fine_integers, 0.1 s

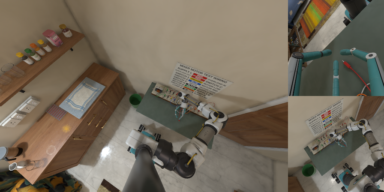R 419 -217 872, -66 -18 -73, 69 24 -68, 26, tips 0 -19 199, 16 9 199, -17 10 199. Base. Camera 34 21 1958, 37 20 -91, 46 -89 0
41878,-21705,87194,-15102,-20693,7832,2558,0,-1942,19936,1612,929,19944,-1694,976,19939,0,0,0

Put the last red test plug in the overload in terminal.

40657,-23751,82113,-15001,-19534,9048,2554,0,-1959,19911,1584,924,19930,-1686,978,19944,7,-11,1
